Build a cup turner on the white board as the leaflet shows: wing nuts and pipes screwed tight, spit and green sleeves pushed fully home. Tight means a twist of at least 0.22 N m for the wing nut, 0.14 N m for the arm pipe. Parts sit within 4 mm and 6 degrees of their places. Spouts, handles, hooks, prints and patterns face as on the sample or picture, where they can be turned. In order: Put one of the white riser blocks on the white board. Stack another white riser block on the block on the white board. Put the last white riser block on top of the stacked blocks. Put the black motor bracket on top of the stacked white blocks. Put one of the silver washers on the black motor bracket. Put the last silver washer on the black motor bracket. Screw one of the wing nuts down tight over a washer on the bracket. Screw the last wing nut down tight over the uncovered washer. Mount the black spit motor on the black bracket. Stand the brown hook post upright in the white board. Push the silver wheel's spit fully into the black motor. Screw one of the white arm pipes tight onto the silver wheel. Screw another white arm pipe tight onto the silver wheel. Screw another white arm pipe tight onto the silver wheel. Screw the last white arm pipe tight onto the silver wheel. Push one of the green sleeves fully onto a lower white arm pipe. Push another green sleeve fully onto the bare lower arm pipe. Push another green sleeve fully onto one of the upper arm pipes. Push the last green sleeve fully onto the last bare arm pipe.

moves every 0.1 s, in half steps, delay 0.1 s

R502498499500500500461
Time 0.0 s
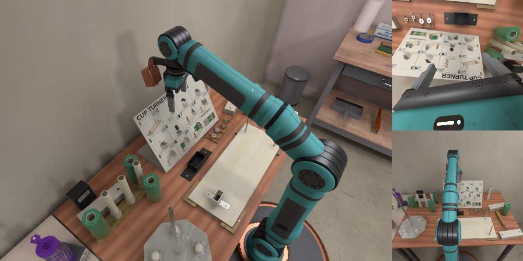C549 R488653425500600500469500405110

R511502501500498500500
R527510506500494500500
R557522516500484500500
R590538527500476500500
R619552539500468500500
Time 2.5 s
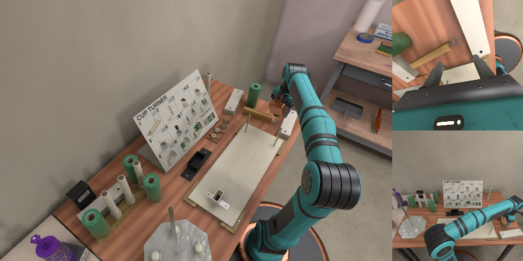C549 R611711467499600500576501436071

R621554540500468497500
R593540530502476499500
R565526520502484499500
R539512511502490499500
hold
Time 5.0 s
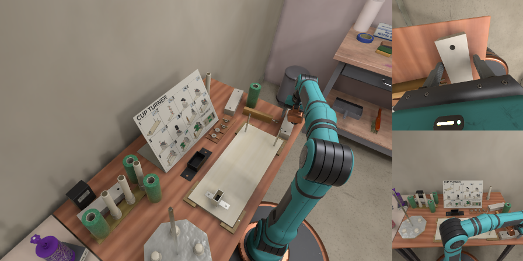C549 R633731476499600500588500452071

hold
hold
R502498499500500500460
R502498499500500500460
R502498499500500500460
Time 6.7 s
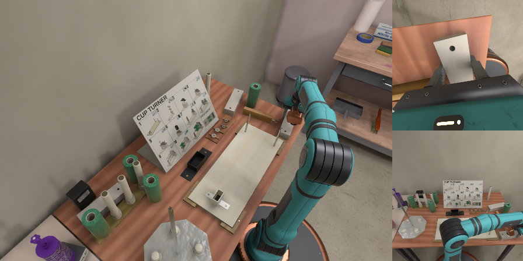C549 R633731476500600500588500452056

R502444496
R502442496
R502450499
R502462499
hold
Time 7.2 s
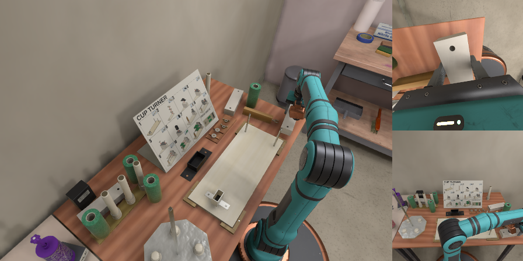C549 R633722476500600500588500452056

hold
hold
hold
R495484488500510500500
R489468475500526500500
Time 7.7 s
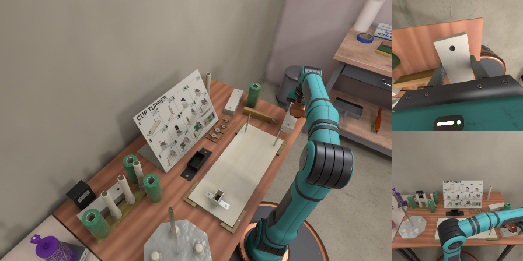C549 R633720476500600500588500452056

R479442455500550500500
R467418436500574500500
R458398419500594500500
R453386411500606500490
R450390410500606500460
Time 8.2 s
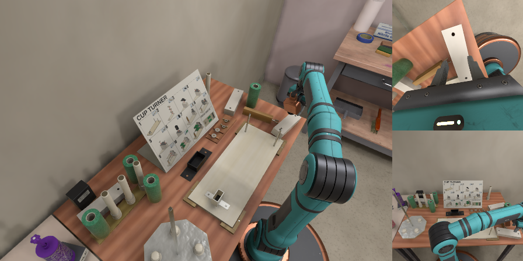C549 R628709468500600500566500425046

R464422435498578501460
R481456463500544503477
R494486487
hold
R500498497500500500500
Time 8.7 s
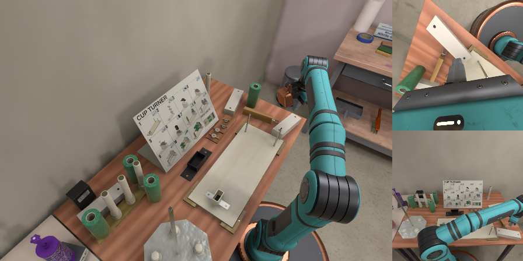C549 R621694456500600500522500402000

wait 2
R508512506498490501540
R516530515498478504540
R530562535495456507540
R541586549495440510540
R546596555495432510530
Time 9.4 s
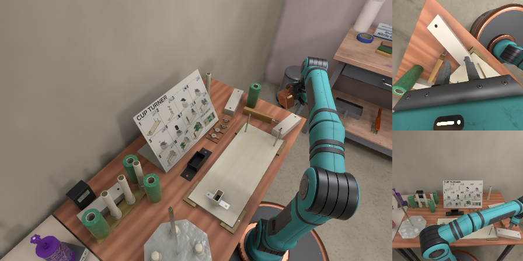C549 R623698458498600499532499405041

R543590552495436510500
R533566538498450507500
R523544523500466506500
R512522511
hold
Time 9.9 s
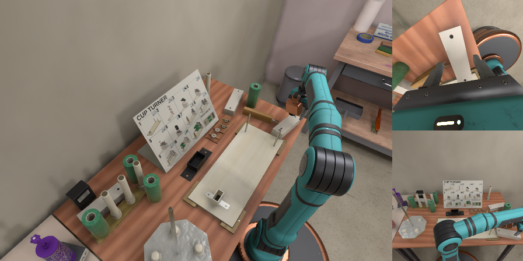C549 R630715468494600494566500425071

R503500500500498500500
R502498499
hold
hold
R500508497
R500520497
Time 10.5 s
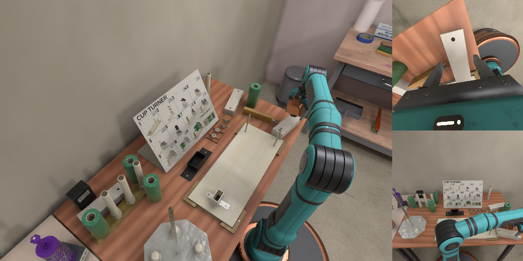C549 R631716469493600494569500427071

R499542498
R500558500
R500564500
R500562497
R500544497
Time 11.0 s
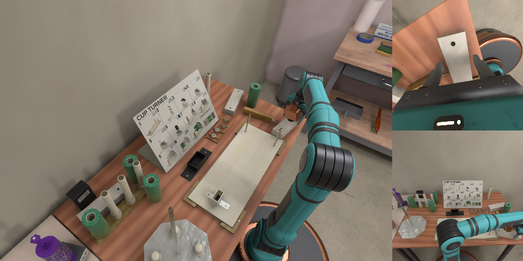C549 R631726469493600494569500427071

R500530497
hold
hold
hold
R502498499500500500460
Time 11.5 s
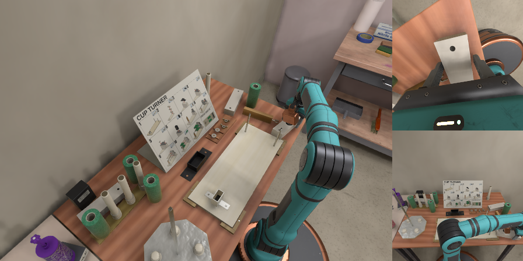C549 R631731469493600494569500427071

R502498499500500500460
R502498499500500500460
R500498497500500500460
R502498496500500500490
R502498496500500500490
R502498496500500500490
hold
R502498499
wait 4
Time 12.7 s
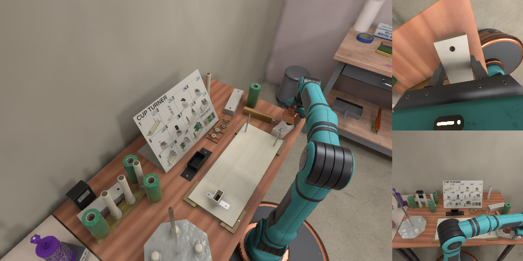C549 R631731469493600494569500427056

R500492497
R500482497
R500466497
R502452499
R502444499
R502442499
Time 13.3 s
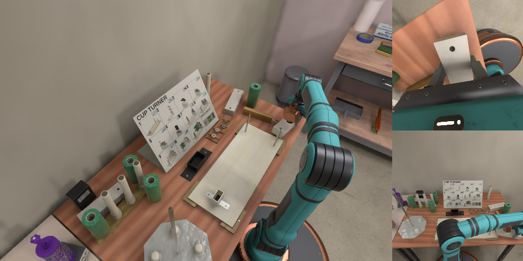C549 R631726469494600494569500427056

R500452497
R500462497
hold
hold
R503494497
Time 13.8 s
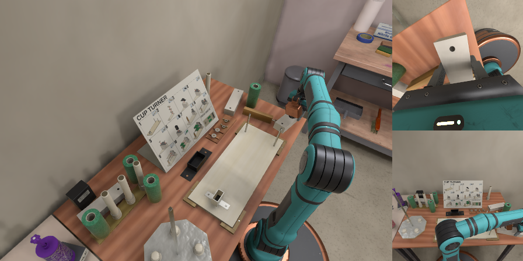C549 R631719469494600494569500427056

hold
hold
hold
R495484488500510500500
R487470477499522498500
R475442453500542497500
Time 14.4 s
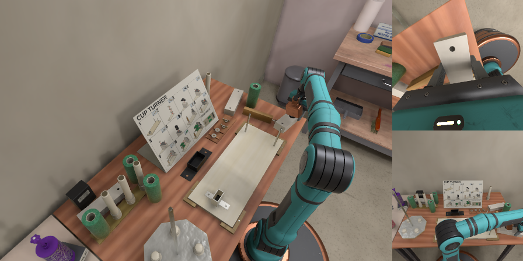C549 R631718469494600494568500427056

R465418433500558494500
R454396415500574494500
R449386406499584493500
R441386406499590493500
R433392409500592494500
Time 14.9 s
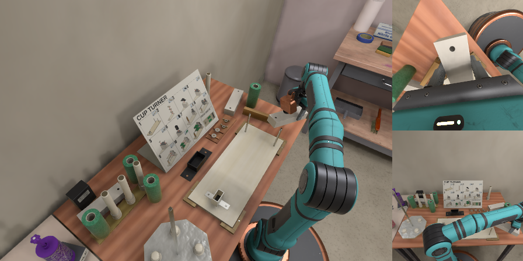C549 R623703456495600496534498406056

R412414421500594494500
R392438435502594496500
R375468452502588496500
R373490468503580497500
R394508479502564499500
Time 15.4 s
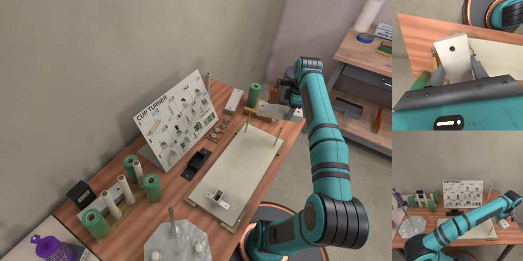C549 R605687442499600499471499404056

R420520488501546502500
R455524494501526502500
R479522497
R493514498
hold
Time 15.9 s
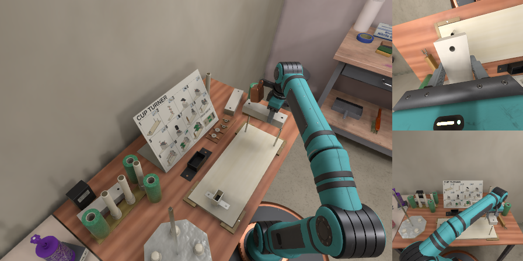C549 R590690439500600500443500418056

R502500499
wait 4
R503498500
hold
hold
R509500495
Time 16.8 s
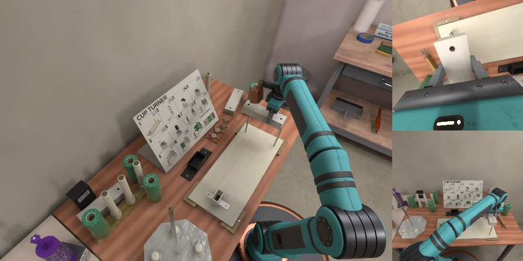C549 R590691439500600500442500418056

R518500490
R524504484
R524508484500502500500
R519512488
R510514494
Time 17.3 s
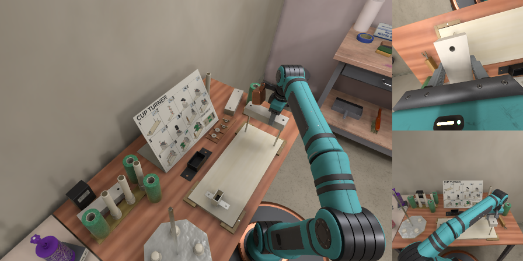C549 R593692437500600500442500418056

R506514498
R503514497
R502512499
R502510499
hold
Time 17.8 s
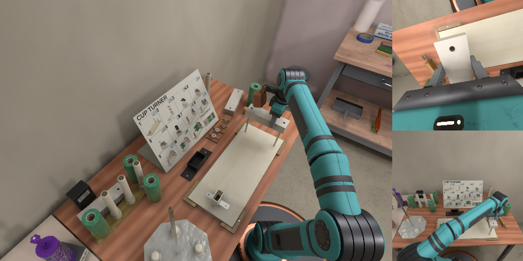C549 R594696437500600500442500419056

hold
hold
hold
R502500499
R503502500
R503506500
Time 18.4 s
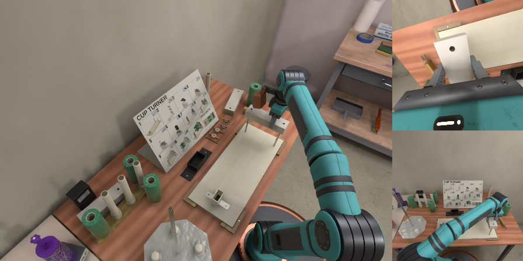C549 R594697437500600500442500419056

R503506500
R502506499
hold
R502502499
hold
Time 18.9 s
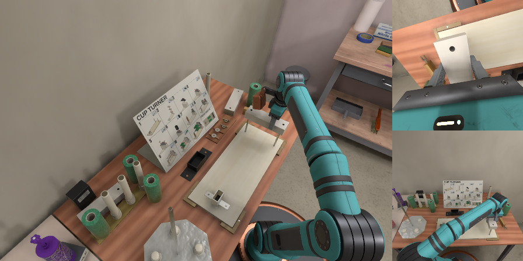C549 R594698437500600500442500419056

hold
R503502497
hold
R502504499
hold
R502506499
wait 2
R503502500
R503500500
R503496500
R502492499
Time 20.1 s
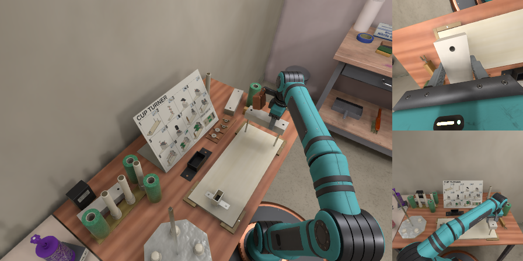C549 R594698437500600500442500419056

hold
hold
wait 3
R503498500
hold
R504500499
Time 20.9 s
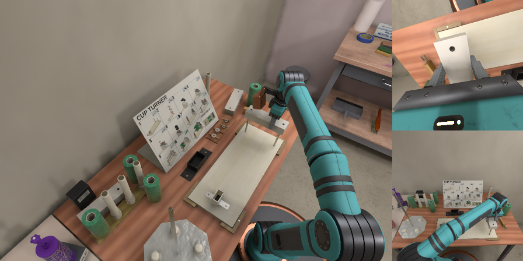C549 R594698437500600500442500419056

hold
R504500499
R503500500
R503502500
hold
R502502499
R502502499
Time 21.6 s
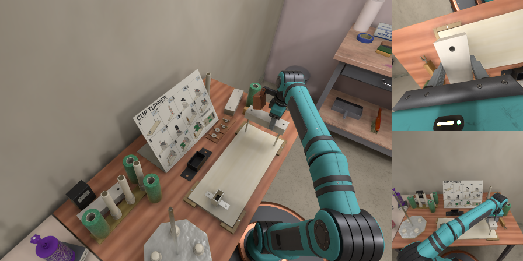C549 R594698437500600500442500419056

R502504499
hold
hold
R503506500
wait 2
R503502500
R503498500
R502494499
R502492499
hold
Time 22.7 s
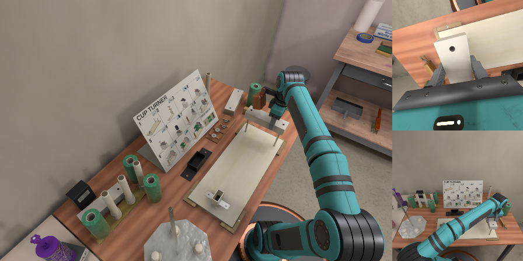C549 R594698437500600500442500419056

hold
hold
R503496500
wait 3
R502498499
hold
R500500497
hold
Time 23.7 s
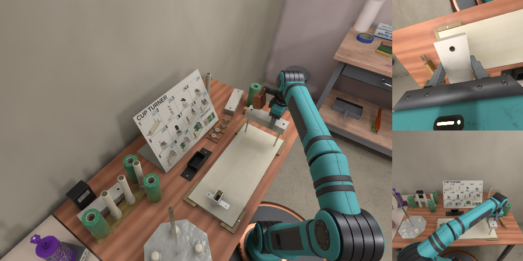C549 R594698437500600500442500419056

R502500496
R503500497501500502500
R502502499
hold
R502502499
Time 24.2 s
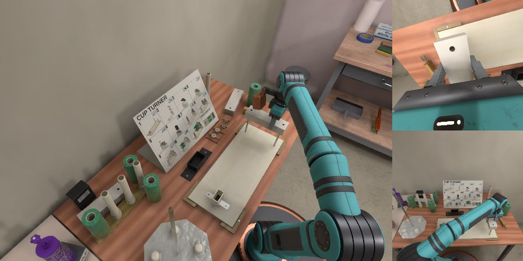C549 R594698437500600500442500419056

hold
R502502499
R502504499
hold
hold
R502502499
R502498499
R502494499
R502492499
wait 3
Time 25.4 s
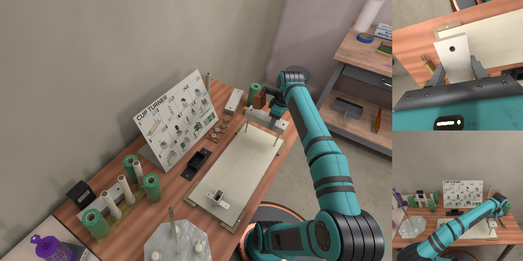C549 R594698437500600500442500419056

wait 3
R503498500
R503500500
hold
R502500499
R502500499
R502502499
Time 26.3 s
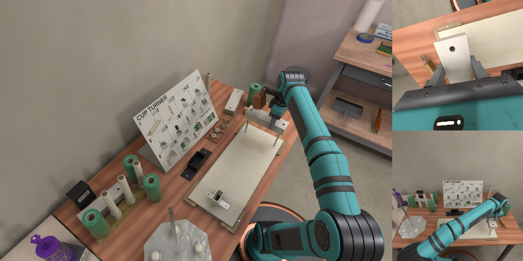C549 R594698437500600500442500419056

hold
hold
R502502499
hold
R502504499
hold
R502506499
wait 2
R502502499
R502498499
R502494499
R502492499
hold
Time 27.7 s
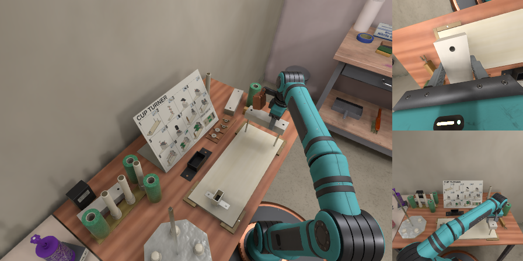C549 R594698437500600500442500419056

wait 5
R504498499
R504500499
hold
R503502497
hold
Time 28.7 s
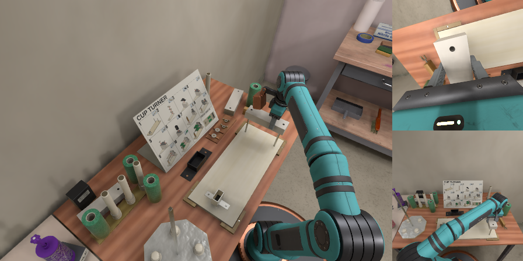C549 R594698437500600500442500419056

R503502497
hold
R502502499
hold
R502504499
hold
R502506499
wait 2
R502502499
R502498499
R502494499
R502492499
